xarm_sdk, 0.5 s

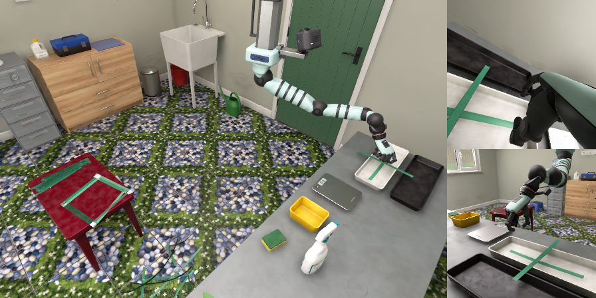R 766 -70 881, 2 1 -100, 85 -53 2, 26, tips 16 18 109, 24 76 110, 5 43 73, -11 40 65, -27 37 59. Base. Camera 542 -1434 1872, -38 66 -65, 87 50 0
arm.set_servo_cartesian([765.6, -70.5, 880.8, 179.1, -0.9, 58.2])
arm.set_gripper_position(233)
arm.move_thumb(15.8, 18.1, 108.5)
arm.move_index(23.5, 75.6, 110.0)
arm.move_middle(5.0, 43.4, 73.5)
arm.move_ring(-11.3, 40.1, 65.0)
arm.move_little(-27.0, 37.4, 58.9)
base.move(0.0, 0.0, 0.0)

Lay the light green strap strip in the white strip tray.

arm.set_servo_cartesian([765.6, -72.9, 888.8, 179.3, -0.2, 58.2])
arm.set_gripper_position(237)
arm.move_thumb(15.9, 17.8, 108.5)
arm.move_index(23.6, 75.8, 109.9)
arm.move_middle(5.0, 43.4, 73.7)
arm.move_ring(-11.3, 40.1, 66.0)
arm.move_little(-27.2, 37.1, 59.1)
base.move(-0.3, -0.2, 0.0)
